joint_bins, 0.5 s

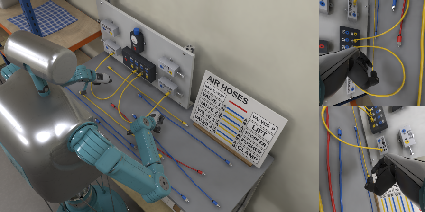R joints 27 38 -55 120 -1 -68 26, 453 -153 97, 34 -26 -90, 82 55 15, 6, tips 18 32 106, 18 62 108, 7 44 74. L joints 7 34 -22 122 4 -75 -7, 437 285 96, 21 50 -84, -86 51 8, 6, tips 18 -32 106, 18 -62 108, 6 -43 74. Torso joints 390. Base. Camera -195 -775 1337, 46 45 -77, 70 -72 0

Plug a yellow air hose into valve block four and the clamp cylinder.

95 120 131 138 79 74 166 16 128 128 128 128 128 128 128 128 128 72 121 160 140 82 140 185 15 128 128 128 128 128 128 128 128 128 128 128 128 128
